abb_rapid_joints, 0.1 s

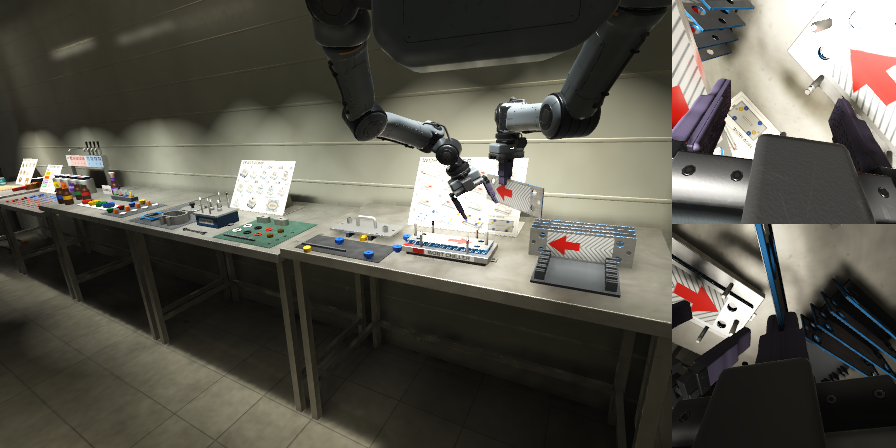R joints 34 -8 -13 59 12 -93 -28, 607 -113 229, 1 0 -100, 51 -86 1, 3. L joints 42 8 -55 53 -55 -26 -67, 538 -34 158, 11 -46 -88, -18 87 -47, 94. Torso joints 715. Base. Camera -701 33 505, 90 31 -30, 30 -95 -8
T_ROB_R: MoveAbsJ [33.9,-8.0,-13.2,58.7,12.2,-93.1,-27.8], vmax, fine, tool0;
T_ROB_R: g_MoveTo 3.3;
T_ROB_L: MoveAbsJ [42.2,7.7,-55.0,53.4,-54.8,-25.9,-67.5], vmax, fine, tool0;
T_ROB_L: g_MoveTo 94.0;
Set_torso [715.0];
Set_base [0.0,0.0,0.0];

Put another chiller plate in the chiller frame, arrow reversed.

T_ROB_R: MoveAbsJ [35.4,-8.5,-13.1,56.5,12.7,-92.7,-26.8], vmax, fine, tool0;
T_ROB_R: g_MoveTo 0.0;
T_ROB_L: MoveAbsJ [29.7,12.3,-48.4,64.8,-37.1,-17.9,-68.2], vmax, fine, tool0;
Set_base [0.0,-0.1,0.0];
